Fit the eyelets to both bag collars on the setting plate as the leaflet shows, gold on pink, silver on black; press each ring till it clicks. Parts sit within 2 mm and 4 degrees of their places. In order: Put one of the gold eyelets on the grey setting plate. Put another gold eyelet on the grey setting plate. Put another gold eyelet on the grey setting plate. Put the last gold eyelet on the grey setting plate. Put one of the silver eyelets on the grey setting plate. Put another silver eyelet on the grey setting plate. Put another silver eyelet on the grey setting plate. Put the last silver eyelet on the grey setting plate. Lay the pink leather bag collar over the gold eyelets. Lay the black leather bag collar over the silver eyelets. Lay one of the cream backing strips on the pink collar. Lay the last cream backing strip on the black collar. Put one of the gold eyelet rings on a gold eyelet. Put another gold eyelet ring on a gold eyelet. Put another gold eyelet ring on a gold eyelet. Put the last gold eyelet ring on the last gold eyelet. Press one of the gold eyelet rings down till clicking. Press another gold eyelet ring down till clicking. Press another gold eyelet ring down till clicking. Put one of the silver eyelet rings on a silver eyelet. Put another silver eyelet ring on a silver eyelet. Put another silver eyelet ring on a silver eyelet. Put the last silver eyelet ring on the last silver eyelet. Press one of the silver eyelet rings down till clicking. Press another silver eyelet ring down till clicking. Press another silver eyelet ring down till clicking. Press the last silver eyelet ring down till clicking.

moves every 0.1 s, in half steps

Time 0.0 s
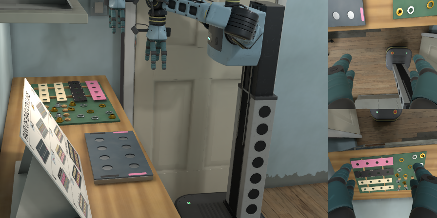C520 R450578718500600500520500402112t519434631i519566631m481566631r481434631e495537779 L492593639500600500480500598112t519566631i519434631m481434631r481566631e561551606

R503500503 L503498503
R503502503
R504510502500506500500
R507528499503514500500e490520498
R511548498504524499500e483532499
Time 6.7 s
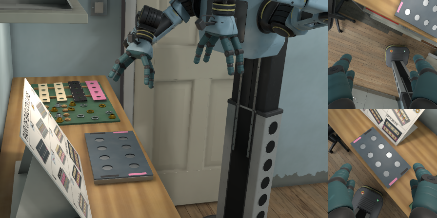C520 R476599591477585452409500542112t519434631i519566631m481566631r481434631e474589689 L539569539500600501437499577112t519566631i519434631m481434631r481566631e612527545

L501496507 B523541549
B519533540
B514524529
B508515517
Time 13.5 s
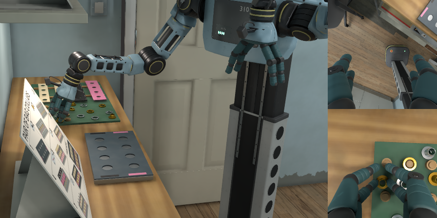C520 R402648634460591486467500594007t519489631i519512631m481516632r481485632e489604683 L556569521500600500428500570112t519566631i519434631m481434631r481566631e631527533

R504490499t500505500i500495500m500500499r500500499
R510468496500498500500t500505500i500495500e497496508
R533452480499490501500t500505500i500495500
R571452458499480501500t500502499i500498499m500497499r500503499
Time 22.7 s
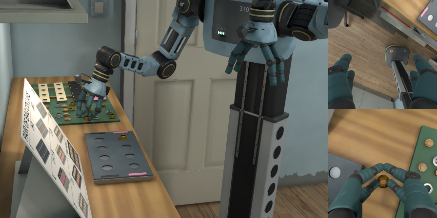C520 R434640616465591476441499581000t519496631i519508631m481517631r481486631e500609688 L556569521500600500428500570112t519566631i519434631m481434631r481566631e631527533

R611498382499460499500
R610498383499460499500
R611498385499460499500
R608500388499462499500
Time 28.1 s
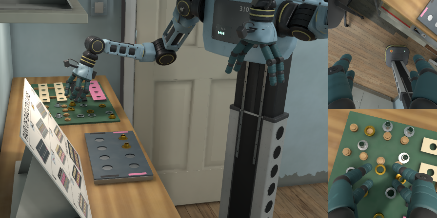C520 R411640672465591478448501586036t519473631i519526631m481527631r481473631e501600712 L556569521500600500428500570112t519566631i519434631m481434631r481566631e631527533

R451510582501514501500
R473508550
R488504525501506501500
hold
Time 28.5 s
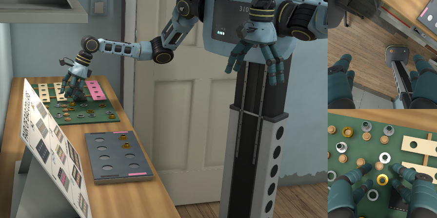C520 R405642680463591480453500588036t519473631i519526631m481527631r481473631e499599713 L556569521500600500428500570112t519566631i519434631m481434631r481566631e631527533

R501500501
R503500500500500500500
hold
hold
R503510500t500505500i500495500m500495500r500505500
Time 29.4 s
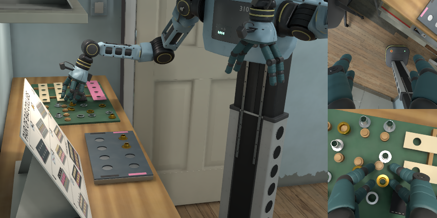C520 R406646680463591480453500588025t519479631i519521631m481522631r481478631e500599712 L556569521500600500428500570112t519566631i519434631m481434631r481566631e631526533

R501516501t500505500i500495500m500495500r500505500
Rt500505500i500495500m500495500r500505500
R501502501t500505500i500495500m500495500r500505500
Rt500505500i500495500m500495500r500505500
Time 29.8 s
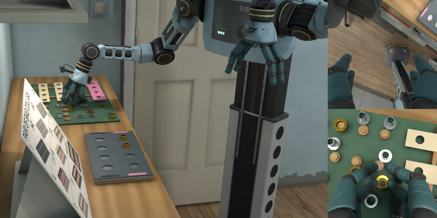C520 R406649680463591480453500588013t519486631i519515631m481516631r481484631e500599712 L556569521500600500428500570112t519566631i519434631m481434631r481566631e631526533

R503496500t500505500i500495500m500495500r500505500
R507478493t500505500i500495500m500499500r500500499
R513456479500496500500t500505500i500495500m500500499r500500499
R533450444500490500500t500505500i500495500
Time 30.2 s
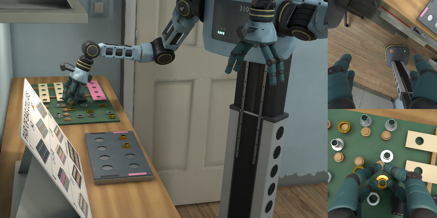C520 R407646679463591480453500588002t519492631i519510631m481516632r481484631e500599712 L556569521500600500428500570112t519566631i519434631m481434631r481566631e631526533

R555456407500484500500t500504500i500495500
R573474377500480500500t500502499i500497499m500495499r500504499
R582486360500476500500t500504497i500493496m500489497r500509497e511516479
R585494354499476499500t500502498i500496497m500493498r500506498e505518473
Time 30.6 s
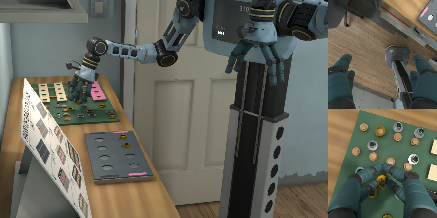C520 R417640660465591477444499583000t519494631i519507631m481515631r481484631e502601710 L556569521500600500428500570112t519566631i519434631m481434631r481566631e631526533

R585498354499476499500e500518467
R587500356497476500500
R585498354497474500500
R587498353497474500500
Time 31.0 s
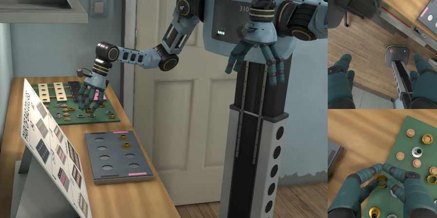C520 R432640635469591472433499574000t519494630i519507630m481515631r481484631e502605704 L556569521500600500428500570112t519566631i519434631m481434631r481566631e631526533

R587498353499474499500
R587498353499474499500
R585498354499474499500
R587496356497476500500e492512409
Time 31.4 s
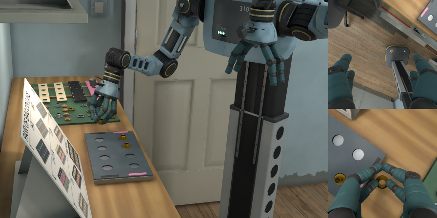C520 R447640609474591468422500563000t519494630i519507630m481515631r481484631e501608690 L556569521500600500428500570112t519566631i519434631m481434631r481566631e631526533

R587496356497476500500e493508405
R587496356497476500500
R587498356499474499500
R584498358499476499500
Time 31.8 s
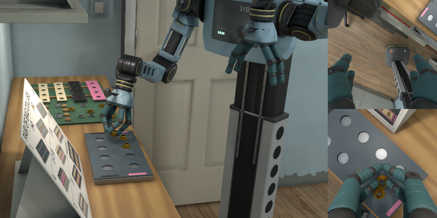C520 R461640584479591464414500552000t519494630i519507630m481515631r481484631e500609673 L556569521500600500428500570112t519566631i519434631m481434631r481566631e631526533

R579498365499476501500
R567498388499480501500
R552500415499484501500
R531500452
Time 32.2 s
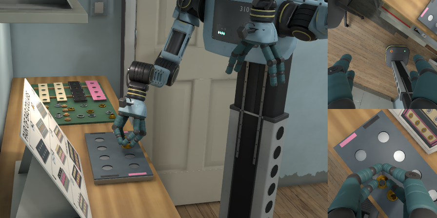C520 R474640563483591463409499541000t519494630i519507630m481515631r481484631e502607657 L556569521500600500428500570112t519566631i519434631m481434631r481566631e631526533

hold
R504500496
hold
hold
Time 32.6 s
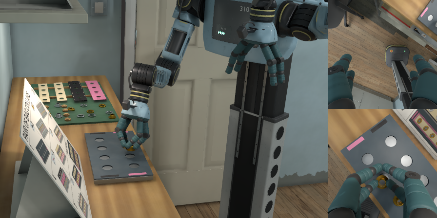C520 R475640560483591462408500539000t519494630i519507630m481515631r481484631e503606654 L556569521500600500428500570112t519566631i519434631m481434631r481566631e631526533

hold
R497508503
R496518504
R496528504
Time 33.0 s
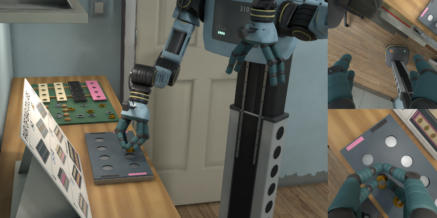C520 R475642560483591462408500539000t519494630i519507630m481515631r481484631e503606655 L556569521500600500428500570112t519566631i519434631m481434631r481566631e631526533

R498528504
R500524503
R500518503
hold
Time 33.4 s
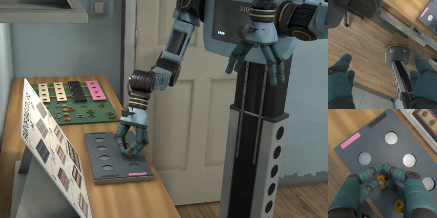C520 R475646560483591462408500539000t519494630i519507630m481515631r481484631e504607655 L556569521500600500428500570112t519566631i519434631m481434631r481566631e631526533

hold
hold
R500498503t500500499i500499499m500496499r500504499
Rt500492501i500507501m500503500r500498500
R500494503t500483501i500516501m500510500r500491500
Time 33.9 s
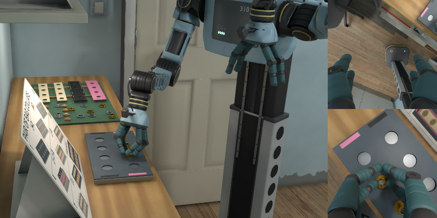C520 R475646560483591462408500539004t519490631i519510631m481515631r481484631e504607655 L556569521500600500428500570112t519566631i519434631m481434631r481566631e631526533

R500490506t500481501i500518501m500512500r500489500
R497476514499504499500i500514500m500512500r500489500e491500508
R493462531499510499500
R482464569500522500500m500503500r500498500
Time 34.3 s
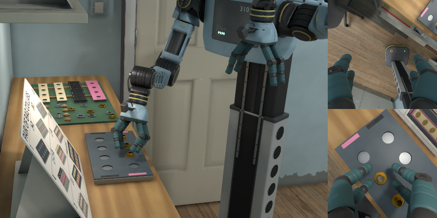C520 R474642563482591462410500543036t519474631i519526631m481527631r481473631e503607657 L556569521500600500428500570112t519566631i519434631m481434631r481566631e631526533

R471474609500536500500m500500501
R463488642500548500500m500499500
R458496657500554500500
R458500663501556501500e528512608
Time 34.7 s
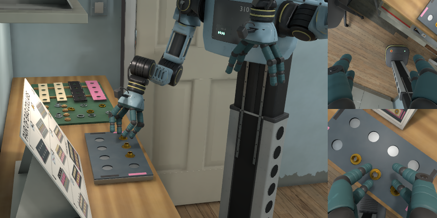C520 R468640587473590467424501565037t519473631i519526631m481527631r481473631e506611672 L556569521500600500428500570112t519566631i519434631m481434631r481566631e631527533

R456502664503556500500e528506606
R455500663503556500500e532498602
R455500663503556500500e538494593
R455500663503556500500e544488588
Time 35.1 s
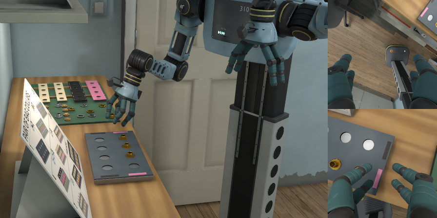C520 R460640615464591478449501586037t519473631i519526631m481526631r481473631e512612690 L556569521500600500428500570112t519566631i519434631m481434631r481566631e631526533

R456502661503556500500e547486579
R457504658503556500500e547484568
R460506650501554501500e548484557
R466510625501544501500e540486542
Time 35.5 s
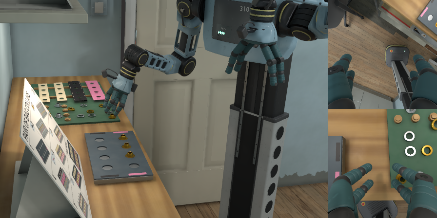C520 R452640641459591490479502598037t519473631i519526631m481526631r481473631e520609703 L556569521500600500428500570112t519566631i519434631m481434631r481566631e631526533

R476512597504534502500e530488529
R484510559503520500500
hold
R498502510501504501500
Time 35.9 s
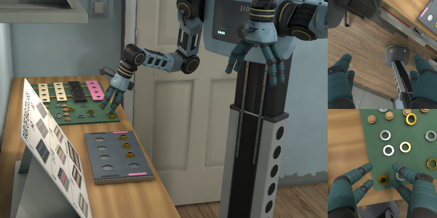C520 R449642651458591495490501600037t519473631i519526631m481526631r481473631e524607707 L556569521500600500428500570112t519566631i519434631m481434631r481566631e631526533

R501500504
hold
hold
R503512503t500505500i500495500m500495500r500505500
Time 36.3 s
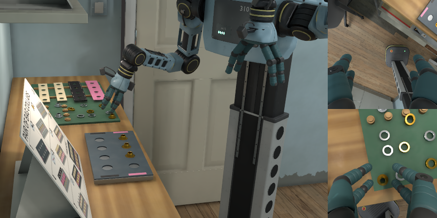C520 R449642651458591496491500600037t519473631i519526631m481526631r481473631e525607707 L556569521500600500428500570112t519566631i519434631m481434631r481566631e631526533

R504524504
R504532504t500506500i500495500m500495500
R503530503t500506500i500495500m500495500r500505500
R501524501t500506500i500495500m500495500r500505500
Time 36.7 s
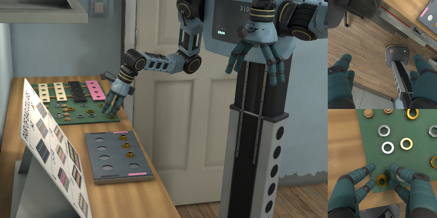C520 R450647651458591496491500600023t519481631i519520631m481520631r481479631e526607707 L556569521500600500428500570112t519566631i519434631m481434631r481566631e631526533

R500516500t500506500i500495500m500495500
R501510501t500506500i500495500m500495500r500505500
R501504501t500506500i500495500m500495500r500505500
Rt500506500i500495500m500495500
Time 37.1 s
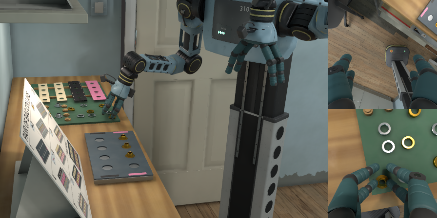C520 R450649651458591496491500600010t519488631i519515631m481516631r481483631e527607707 L556569521500600500428500570112t519566631i519434631m481434631r481566631e631526533

R503496500t500506500i500495500m500495500r500505500
R503476492500498500500t500506500i500495500m500499500r500500499
R506456478500492500500t500505499i500495500r500500499
R518450437500476500500i500495500m500500499e464508485
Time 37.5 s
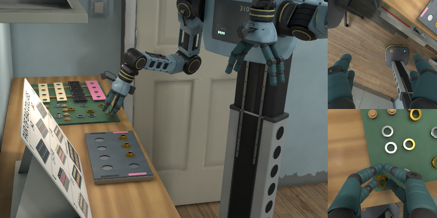C520 R451644648458591495488500599000t519495631i519509631m481515632r481483631e526608707 L556569521500600500428500570112t519566631i519434631m481434631r481566631e631526533

R530458395500460500500t500502500i500495500e449512469
R540474361500448500500t500501500i500499500m500497499e441516451
R545486346499442499500t500503499i500495498m500493498r500505499e441518437
R546496339499438499500e443516425
